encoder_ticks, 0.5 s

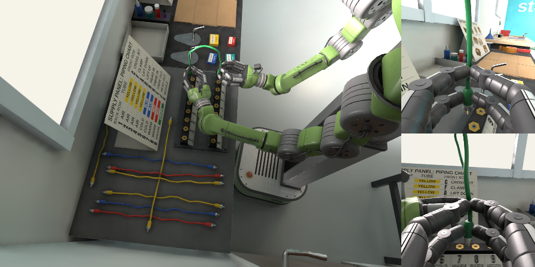R joints -43 -50 37 94 54 49 7, 447 -66 968, 99 8 14, 7 -99 7, 0, tips 18 -4 146, 18 9 148, -18 11 146, -18 -11 146. L joints -5 -10 26 72 109 -62 16, 572 -46 942, 53 -85 1, -85 -53 3, 0, tips 19 8 147, 18 -5 146, -18 -11 145, -18 11 145. Torso joints 714. Base. Camera 405 560 1776, 7 -38 -92, -97 -24 3
1557,1478,2468,3114,2659,2605,2126,0,18,-4,146,18,9,148,-18,11,146,-18,-11,146,1992,1938,2347,2866,3286,1341,2233,0,19,8,147,18,-5,146,-18,-11,145,-18,11,145,714,0,0,2048

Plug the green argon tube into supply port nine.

1564,1526,2399,3055,2604,2579,2272,0,18,30,120,18,-40,107,-18,-35,110,-18,35,110,1921,2119,2245,2687,3386,1271,2104,0,18,-28,122,18,39,108,-18,33,112,-18,-33,111,714,0,0,2048
